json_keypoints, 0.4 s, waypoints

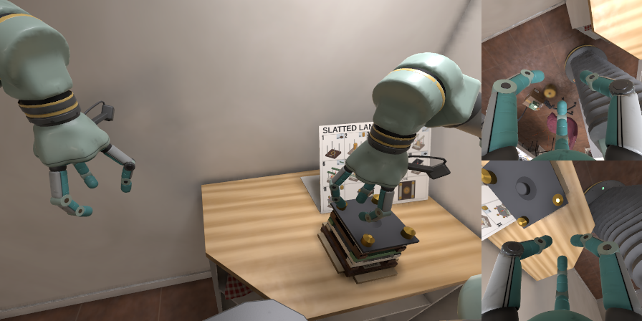R 290 -360 258, 1 0 -100, -35 94 -1, 35, tips 0 -26 146, 22 11 146, -22 14 146. L 452 108 315, 0 0 -100, 0 -100 0, 63, tips 0 40 147, 35 -20 147, -35 -20 147. Base. Camera 106 -33 597, 74 -29 -61, -36 -93 0
{"right": {"points": [289.6, -359.5, 378.2, 299.9, -385.7, 258.4, 280.5, -334.4, 258.1], "thumb": [0.0, -25.5, 146.4], "index": [22.5, 11.5, 146.4], "middle": [-21.5, 13.7, 146.4]}, "left": {"points": [452.2, 107.9, 435.3, 452.0, 66.4, 315.3, 451.8, 149.9, 315.4], "thumb": [0.0, 39.9, 146.8], "index": [34.5, -19.5, 146.9], "middle": [-34.5, -19.5, 146.9]}, "base": [0.0, 0.0, 0.000]}

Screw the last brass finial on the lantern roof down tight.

{"right": {"points": [311.3, -321.8, 431.9, 327.1, -345.1, 311.9, 295.2, -299.2, 311.8], "thumb": [0.0, -25.4, 146.5], "index": [22.6, 12.7, 146.5], "middle": [-22.5, 13.4, 146.5]}, "left": {"points": [451.3, 108.3, 435.8, 451.2, 66.6, 315.8, 451.1, 150.2, 315.8], "thumb": [0.0, 40.7, 146.9], "index": [34.9, -19.6, 147.0], "middle": [-34.9, -19.6, 147.0]}, "base": [-0.1, -0.1, 0.000]}
